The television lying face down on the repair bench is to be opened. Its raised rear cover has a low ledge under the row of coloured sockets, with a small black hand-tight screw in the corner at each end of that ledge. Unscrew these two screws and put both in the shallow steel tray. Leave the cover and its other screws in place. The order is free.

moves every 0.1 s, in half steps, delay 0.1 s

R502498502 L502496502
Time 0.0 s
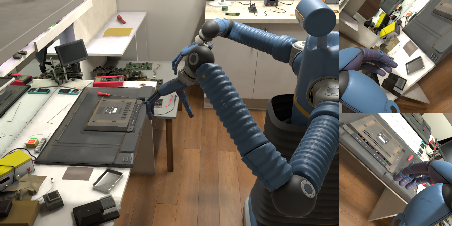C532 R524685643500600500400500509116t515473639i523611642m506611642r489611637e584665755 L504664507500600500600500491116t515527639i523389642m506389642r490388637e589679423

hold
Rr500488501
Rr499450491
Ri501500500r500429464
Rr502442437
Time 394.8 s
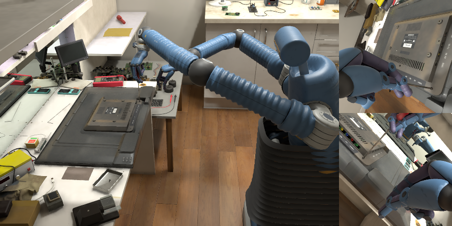C532 R489723679465594498406465495001t516530644i515557642m506535582r491531570e609689775 L461702658516598493548499588000t517446643i524463640m507453643r491464558e539655582

hold
L501500496502498500500
hold
hold
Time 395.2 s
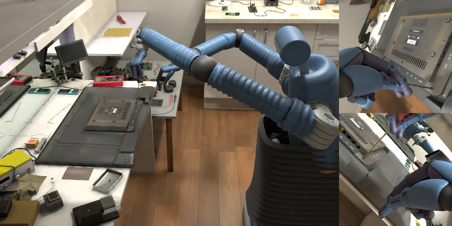C532 R489723678465594498406465495001t516530644i515557642m506535582r491531570e609689775 L461702658516599493545499589000t517446643i524463640m507453643r491464558e540655583

R502496498 L504494499
L504488499
L502482498t502479492m498522488
L505478497502508500500
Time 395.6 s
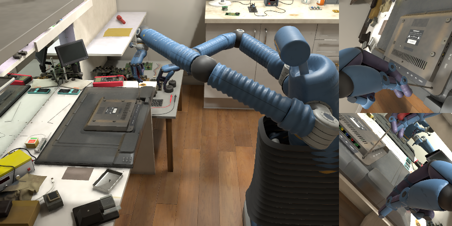C532 R489723678465594498406465495001t516530644i515557642m506535582r491531570e609689775 L461701658516599494545498589000t517447643i524463640m506453643r491464558e540655584

L510486491500540500500e484498461
L514494486500576500500e462504409
L517498483502598500500e453512383
L515496482502604500500e463506382
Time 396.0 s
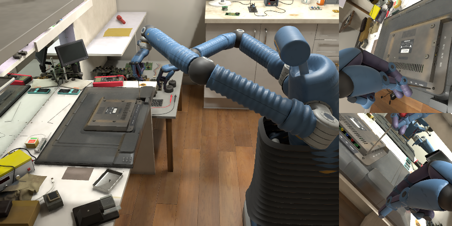C532 R489723678465594498406465495001t516530644i515557642m506535582r491531570e608689775 L463700656511599487580498560000t517447643i524463640m506453643r491464558e534653566

L513494482500606500500e475502384
L512494480500606500500e479508385
L506498479502606500500e476528387
L500498476502606500500e477540393
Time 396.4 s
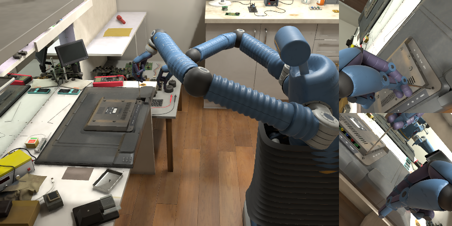C532 R489723679465594498406465495001t516530644i515557642m506535582r491531570e609689775 L464699652499598482599499488000t517447643i524463640m506454643r491464558e530653540

L494498477502606500500e477556407
L491496478502606498500e479568419
L491498482500602498500e479576444
L487498484500596498500e479580468
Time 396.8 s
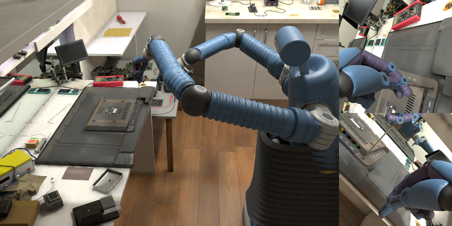C532 R489723678466594498406465495001t516530644i515557642m506535582r491531570e609689775 L462699648487598487565498424000t517447643i524463640m506454643r491464558e527664522

L486496488502592498500e482576487
L483498491502592498500
L483494493502592500500e484560534
L484506497500592498500e487554555
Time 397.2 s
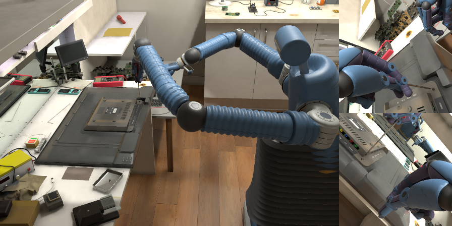C532 R489723678465594498406465495001t516530644i515557642m506535582r491531570e609688775 L458699647482598498504498400000t517447643i524463640m506454643r491464558e523677522

L482502501500594498500e489542581
L481494503500598500500e494528607
L485494506500602502500e502510632
L488496508500598502500e512492650
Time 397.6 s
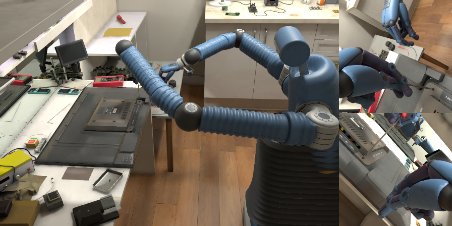C532 R489723679465594498406465495001t516530644i515557642m506535582r491531570e609689775 L454700648485598510439499421000t517447643i524463640m506454643r491464558e522683539

L490498511498590500500e527470667
L495498507496568499500e535460646
L499494504498534502500
hold
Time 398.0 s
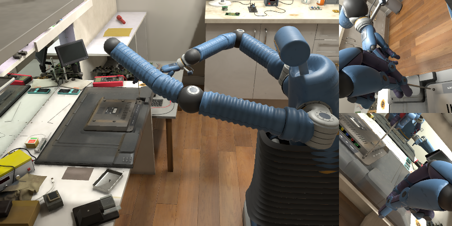C532 R489723679465594498406465495001t516530644i515557642m506535582r491531570e609689775 L453700651491598516409499458000t517447643i524463640m506454643r491464558e526677562

R501496494 L503496492498500502500
hold
hold
R502496500 L504496499
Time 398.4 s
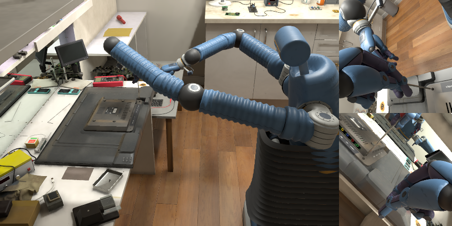C532 R489723678465594498406465495001t516530644i515557642m506535582r491531570e609689775 L453700651491598515409498458000t517447643i524463640m506454643r491464558e526676562

L504496499
hold
hold
R502496498 L503500496
L503504496
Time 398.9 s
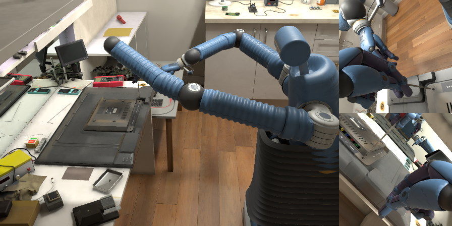C532 R489723678465594498406465495001t516530644i515557642m506535582r491531570e609689775 L453700651490598515409498458000t517447643i524463640m506454643r491464558e526676562

L505504497e504498515
L505502497e503494517
L505500497e503494519
L505502497500498500500e504500513
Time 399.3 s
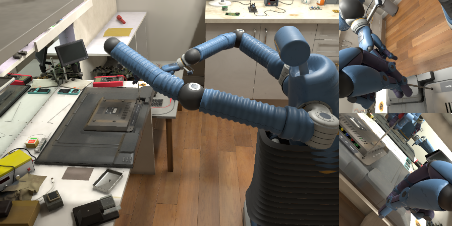C532 R489723678465594498406465495001t516530644i515557642m506535582r491531570e609689775 L453701651490598515409498458000t517447643i524463640m506454643r491464558e526675561

L505500495500488500500e497506493
L506500491500476498500
L506500489502464498500e489512445
L508498489502456500500e489506433
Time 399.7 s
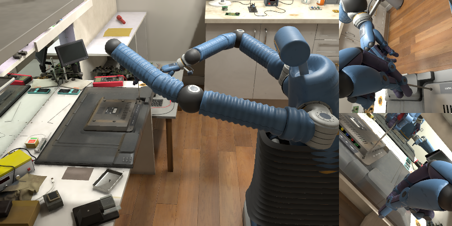C532 R489723678465594498406465495001t516530644i515557642m506535582r491531570e609689775 L453702650489598513417498445000t517447643i524463640m506454643r491464558e524676552

L512498490502448500500e487504429
L512500492502448500500e493504432
L509500493500466500500
L505498497500486500500
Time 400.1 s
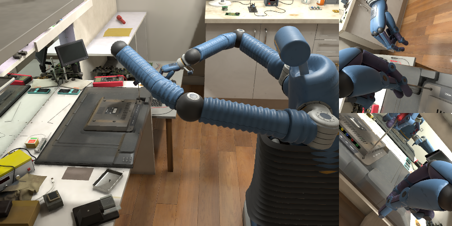C532 R489723678465594498406465495001t516530644i515557642m506535582r491531570e609689775 L455702648484598509439498421000t517447642i524463640m505453643r491464558e523674537

hold
hold
Lt504477492m499521488
L507500495500478500500
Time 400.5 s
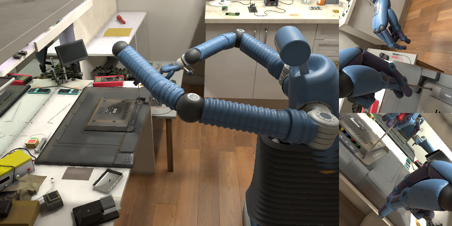C532 R489723678465594498406465495001t516530644i515557642m506535582r491531570e609689775 L455702648484598509440498420000t517447643i524463640m506454643r491464558e523675536

L513500492500436500500e502486440
L518500491500408500500e511460419
L521502493500404500500e519442434
R500494498 L520500499500410500500e527424460
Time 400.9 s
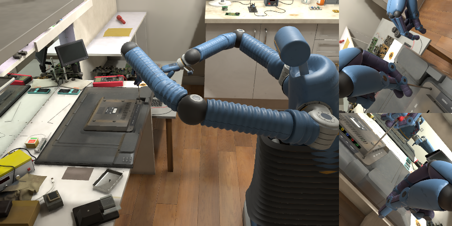C532 R489723678465594498406465495001t516530644i515557642m506535582r491531570e609689776 L457702647482598500489498401000t517446642i524463640m506453643r491464558e526666522

L520502503500412500500e530412489
R500496498 L519502505500412498500e537402512
L517502505500414498500e538402537
L515502509500414500500e539410557
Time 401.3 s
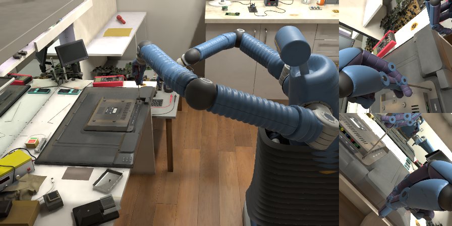C532 R489723679466594498406465495001t516530644i515557642m506535582r491531570e609689775 L461702648486599491549499413000t517446642i524463640m506453643r491464558e534645522

L514502511500412500500e539418580
L514502514500404498500e541426604
L512500516498396498500e533452621
L507500519498392500500e514494626
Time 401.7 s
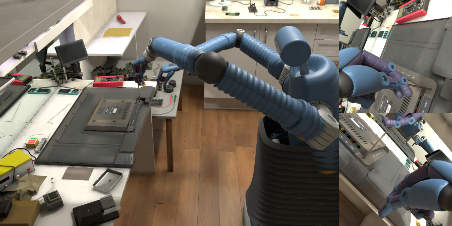C532 R489723679465594498406465495001t516530644i515557642m506535582r491531570e609689775 L463702650495599485593499463000t517446642i524463640m506453643r491464558e543629539

L503500521498392500500e501524626
R501496496 L499500520500392498500e478566618
L497500520500392498500e459610611
L491500515500392498500e453640612
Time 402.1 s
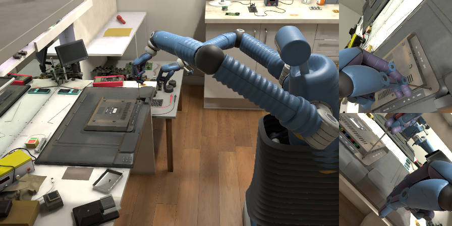C532 R489723678465594498406465495001t516530644i515557642m506535582r491531570e609689775 L463702655507599486593499537000t517446642i524463640m506453643r491464558e540639560

L490500512498394498500e468646620
L490502509498406498500e500600620
L493502505498426498500e532540615
L500502502500458500500t501478492m499520489
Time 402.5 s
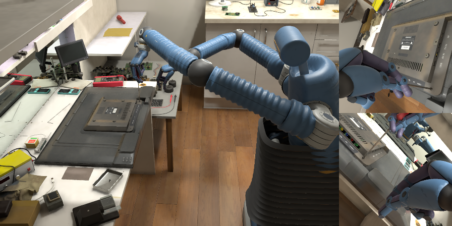C532 R489723678465594498406465495001t516530644i515557642m506535582r491531570e609689775 L461702658515599493551498586000t517446643i524463640m506453643r491464558e538656581

L502500500
Le507512521
L503500496
hold
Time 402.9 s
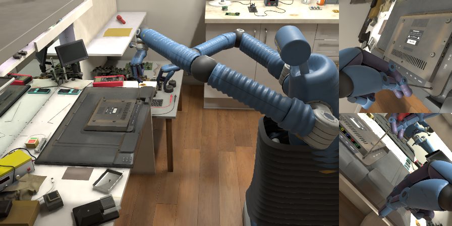C532 R489723678465594498406465495001t516530644i515557642m506535582r491531570e609689775 L461702658515599494545499589000t517445642i524464640m506453643r491464558e540655583

L504500499
L504496499
L504490499
L504484499
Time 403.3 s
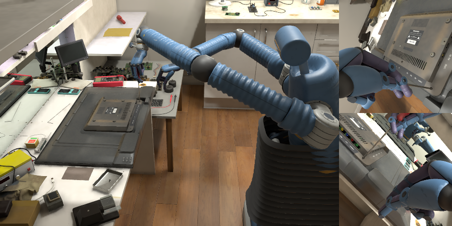C532 R489723678466594498406465495001t516530644i515557642m506535582r491531570e609689775 L461702658515599494545499589000t517445642i524464640m506453643r491464558e540655584

L505478497e510502526
L507484493500524500500e496496487
L514492490500562500500e469502430
L515496484500588500500e451518393
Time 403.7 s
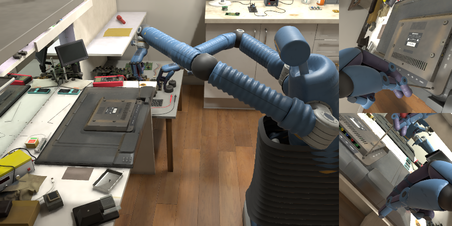C532 R489723679465594498406465495001t516530644i515557642m506535582r491531570e608689775 L462700657514599490562499579000t517445642i524464640m506453643r491464558e538652576

L515494482502596500500
L513496482502596500500
L513494482500596500500e479500397
L509496481500598500500e481510395
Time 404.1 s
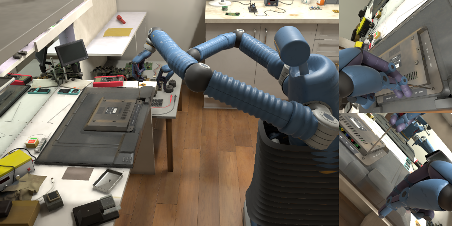C532 R489723678465594498406465495001t516530644i515557642m506535582r491531570e609689775 L464699654505598483598499521000t517445642i524464640m506453643r491464558e532652551

L503498480502598500500e480522399
L500500478502596498500e480538403
L495496479502596498500t502480492m499521488e480552412
L493496481500598498500e480564428
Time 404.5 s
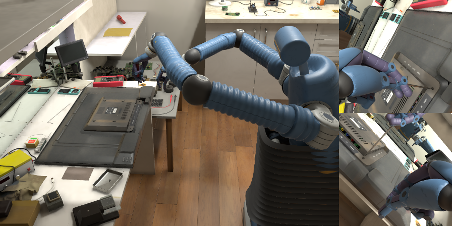C532 R489723678465594498406465495001t516530644i515557642m506535582r491531570e609689775 L463699650493598484588499453000t517445642i524464640m506453643r491464558e529657530

L491500482500598498500e479576442
L487498484502596498500e480576460
L484498485502594498500
L484500489502592498500
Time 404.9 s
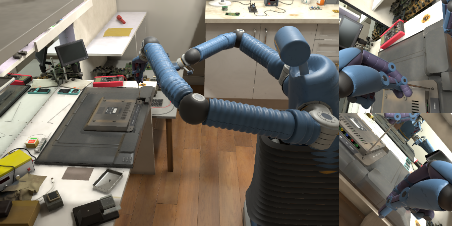C532 R489723678465594498406465495001t516530644i515557642m506535582r491531570e609689775 L460699647484598492538498408000t517446642i524464640m505454643r491464558e525670520

L483500493500592498500
L482498497500594500500e484560560
L484498501500596500500e491536580
L484496501500596500500e496516599
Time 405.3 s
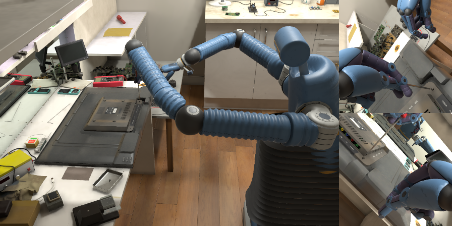C532 R489723678465594498406465495001t516530644i515557642m506535582r491531570e609689775 L456699647482598503472498404000t517446642i524464640m505454643r491464558e522682528

L485496506500598500500e504506622
L487500508498594500500e513496642
L490498511498586500500e523474654
L492498509498578502500e536454660
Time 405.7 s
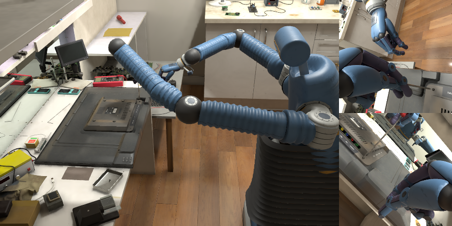C532 R489723678466594498406465495001t516530644i515557642m506535582r491531570e609689775 L453700650489598514419499442000t517446642i524464640m505454643r491464558e524680552

L497494506498550502500e537458622
L502492500498520502500
hold
R501496496 L503498494
